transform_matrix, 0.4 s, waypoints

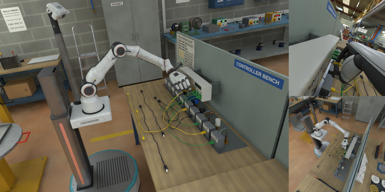R 795 -115 191, 34 -35 -87, -2 -93 36, 0, tips 25 52 154, 26 82 156, 9 64 89, -14 62 79, -32 59 72. Base. Camera 238 -1368 912, 15 87 -47, 97 -22 -11
matrix: 0.940 -0.016 0.340 0.795 0.110 -0.931 -0.347 -0.115 0.323 0.364 -0.874 0.191; gripper: 0.000; thumb: 0.025 0.052 0.154; index: 0.026 0.082 0.156; middle: 0.009 0.064 0.089; ring: -0.014 0.062 0.079; little: -0.032 0.059 0.072
base: 0.000 0.000 0.000

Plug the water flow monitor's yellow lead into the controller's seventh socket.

matrix: 0.937 -0.019 0.348 0.801 0.111 -0.931 -0.349 -0.111 0.331 0.366 -0.870 0.192; thumb: 0.028 0.061 0.149; index: 0.027 0.073 0.153; middle: 0.009 0.065 0.088; little: -0.031 0.059 0.072
